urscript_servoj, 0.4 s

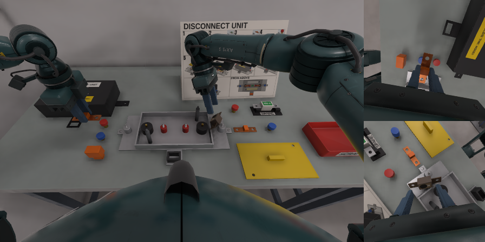R joints 92 7 -107 56 -75 106 -22, 498 -110 76, -36 -30 -88, -89 40 23, 57. L joints 107 64 -108 112 -84 85 -43, 419 296 114, 0 0 -100, 100 1 0, 21. Torso joints 401. Base. Head 0 50. Camera 106 0 458, 64 0 -77, 0 -100 0
servoj([1.6138, 0.1282, -1.8600, 0.9798, -1.3104, 1.8494, -0.3766]) # right
rq_move(123) # right
servoj([1.8610, 1.1131, -1.8824, 1.9500, -1.4706, 1.4790, -0.7519]) # left
rq_move(207) # left
set_torso([0.401])
set_base([0.000, 0.000, 0.0000])
set_head([-0.0009, 0.8727])

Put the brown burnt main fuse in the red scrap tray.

servoj([1.5989, 0.1589, -1.8722, 1.0471, -1.3256, 1.8185, -0.3378]) # right
rq_move(227) # left
